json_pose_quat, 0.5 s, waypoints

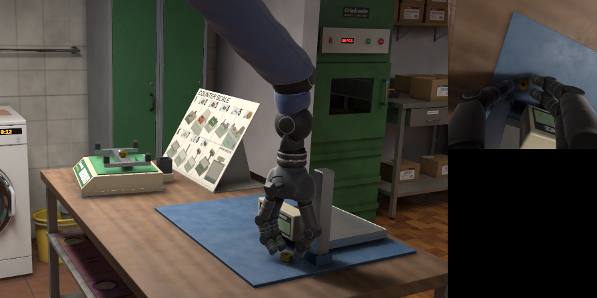R 773 -577 43, 1 0 -100, -26 97 0, 32, tips 0 -28 177, 15 26 178, -15 27 178. Base. Camera 44 -1461 493, 53 82 -21, 85 -53 3
{"arm": {"position": [0.773, -0.577, 0.043], "rotation": [0.004, -0.131, 0.991, -0.002], "gripper": 0.032, "thumb": [0.000, -0.028, 0.177], "index": [0.015, 0.026, 0.178], "middle": [-0.015, 0.027, 0.178]}, "base": [0.000, 0.000, 0.000]}

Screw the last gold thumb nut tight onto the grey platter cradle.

{"arm": {"position": [0.773, -0.578, 0.029], "rotation": [0.005, -0.131, 0.991, -0.002]}}
